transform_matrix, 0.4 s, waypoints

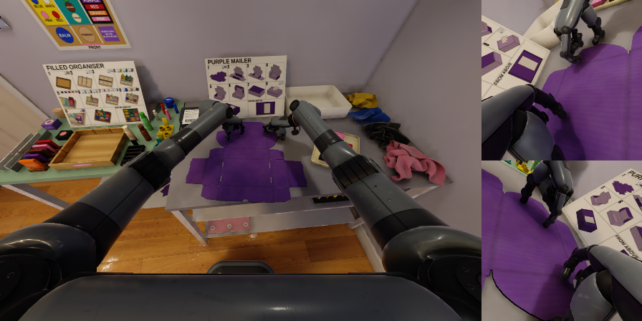R 737 -170 4, 7 10 -99, 60 79 13, 31, tips 15 13 109, 27 77 109, 6 44 75, -13 40 67. L 727 31 19, 1 0 -100, -67 74 -1, 46, tips 16 -3 124, 27 -87 125, 6 -44 68, -13 -41 60. Base. Head 0 53. Camera 119 -1 591, 61 0 -79, 0 -100 0
right matrix: -0.798 0.598 0.074 0.737 0.603 0.791 0.104 -0.170 0.004 0.128 -0.992 0.004; gripper: 0.031; thumb: 0.015 0.013 0.109; index: 0.027 0.077 0.109; middle: 0.006 0.044 0.075; ring: -0.013 0.040 0.067
left matrix: -0.742 -0.670 0.009 0.727 -0.670 0.742 -0.003 0.031 -0.005 -0.008 -1.000 0.019; gripper: 0.046; thumb: 0.016 -0.003 0.124; index: 0.027 -0.087 0.125; middle: 0.006 -0.044 0.068; ring: -0.013 -0.041 0.060
base: 0.000 0.000 0.000
head: 0.000 0.919

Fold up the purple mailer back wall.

right matrix: -0.798 0.598 0.077 0.738 0.603 0.789 0.118 -0.164 0.009 0.140 -0.990 0.007; gripper: 0.026; thumb: 0.020 0.017 0.107; ring: -0.013 0.040 0.066
left matrix: -0.741 -0.672 -0.005 0.726 -0.672 0.741 0.009 0.034 -0.002 0.010 -1.000 0.004; gripper: 0.054; thumb: 0.017 0.001 0.124; index: 0.028 -0.093 0.125; middle: 0.006 -0.044 0.072; ring: -0.013 -0.041 0.063
base: 0.000 0.000 0.001
